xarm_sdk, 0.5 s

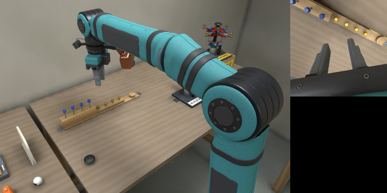R 690 -1 1019, 0 -1 -100, 61 -79 1, 34. Camera -1 378 1499, 60 -54 -59, -66 -76 2
arm.set_servo_cartesian([690.5, -0.6, 1018.9, 179.6, 0.6, 37.8])
arm.set_gripper_position(260)

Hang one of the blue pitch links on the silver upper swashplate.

arm.set_servo_cartesian([711.0, 53.6, 984.1, 180.2, 0.0, 42.7])
